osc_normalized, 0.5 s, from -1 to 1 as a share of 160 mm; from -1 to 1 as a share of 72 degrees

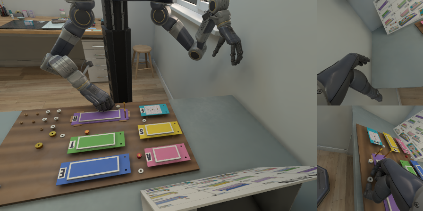R 372 -219 807, -10 10 -99, 72 70 0, 13, tips 17 27 106, 17 67 107, 6 44 74, -10 40 66, -21 39 60. L 494 337 1033, 4 1 -100, -99 -10 -4, 96, tips 15 12 123, 21 -106 124, 4 -106 125, -13 -107 122, -28 -104 102. Base. Camera 1000 -305 1311, -67 41 -62, 46 88 8

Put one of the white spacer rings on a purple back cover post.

[0.005, 0.000, -0.002, 0.000, -0.001, 0.006, 0.88, -0.002, 0.035, -0.001, 0.003, -0.028, -0.004, 0.000, 0.000, 0.000, 0.000, 0.000, 0.000, 0.000, 0.000, 0.000, 0.000, 0.000, 0.000, 0.000, 0.000, 0.000, -1.00, 0.000, 0.000, 0.000, 0.000, 0.000, 0.000, 0.000, 0.000, 0.000, 0.000, 0.000, 0.000, 0.000, 0.000, 0.000, 0.000, 0.000, 0.000]
